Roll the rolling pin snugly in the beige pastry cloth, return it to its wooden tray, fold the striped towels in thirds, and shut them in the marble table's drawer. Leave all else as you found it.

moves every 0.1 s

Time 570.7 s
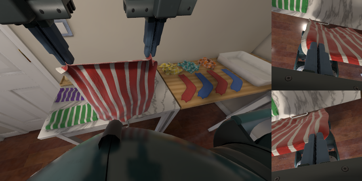C549 R508529307497599511598501520002e583490302 L461529298498599512598499519002e393495268 E489549

R503505490498500498500 L501505490
R502507491498500498500 L501507491498500501500
R501510494 L500510493
R501513497e502502500 L500513496499500500500
R502515499e503503500 L500515499e497503499
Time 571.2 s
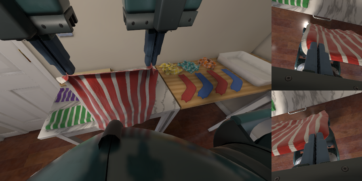C549 R508532303498600509598500519002e583490302 L462533294498600509598500519002e393496268 E489549

R502516500e503504502 L499516500
R501516502 L499516501
R500517504 L498516503
R500516507 L497516507
R500516510 L497516510
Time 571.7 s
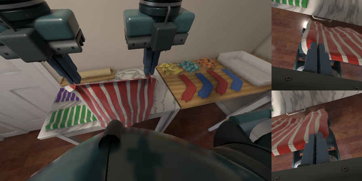C549 R508540304498600509598500519002e584492304 L461540295499600509598500519002e391498269 E489549

R499515512 L497515512
R498515514 L497515514
R498516515 L496516515
R498518517500499500500 L496518516
R497520519e498508507 L496519519
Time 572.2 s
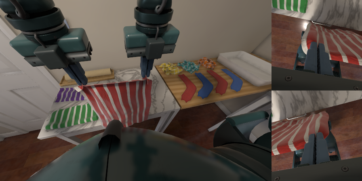C549 R507548311498600509598500520002e583497308 L460548302499600509598500519002e391503272 E489549

R497521521 L496521521
R496523523 L495524522
R496525524 L495525524e501511508
R496525524 L495525524
R496525524 L495525524
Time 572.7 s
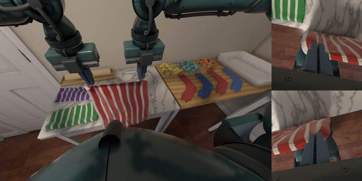C549 R505560323498600508598500520002e580502313 L458560313498600508598500519002e391509276 E489549

R496525524 L494525524
R496525524 L494525524
R496525524 L495525524
R496526525e492510507 L495525524
R496525524e492511507 L495525524
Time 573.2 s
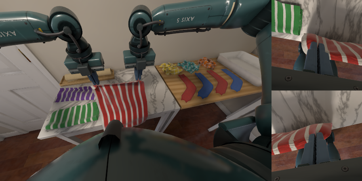C549 R502572335499600508598500520002e576509317 L455572326498600508598500519002e392516281 E489549

R496524523e493512507 L495525523
R496524522 L496524522
R496523522501500500500 L496523521501500500500
R496522521 L496522521
R497522521 L495521521
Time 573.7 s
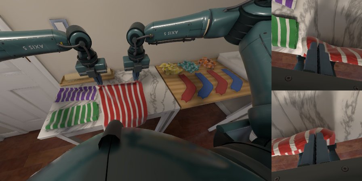C549 R500583346499600509598500520002e572516321 L453584337498600509598500519002e395522286 E489549

R497522520 L496521520
R496521520 L496521519
R496520520501500501500 L496521519501500500500
R496520520 L496521520e508508507
R496520520 L496520520
